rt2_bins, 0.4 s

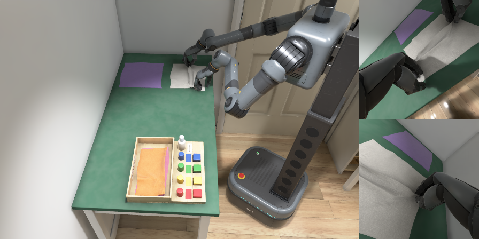R 702 -39 16, 0 0 -100, 86 51 0, 0, tips 18 46 120, 25 60 124, 6 62 124, -13 56 121. L 513 84 20, -11 -6 -99, -85 -50 12, 22, tips 17 -28 124, 25 -68 126, 6 -65 125, -14 -66 121. Base. Camera -152 1176 1051, 42 -55 -72, -79 -61 0

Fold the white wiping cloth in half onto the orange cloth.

0 128 128 128 128 128 128 255 128 128 128 128 128 128 128 128 128 128 128 128 119 122 129 128 128 128 204 128 128 128 128 130 128 128 128 128 128 128 128 128 128 128
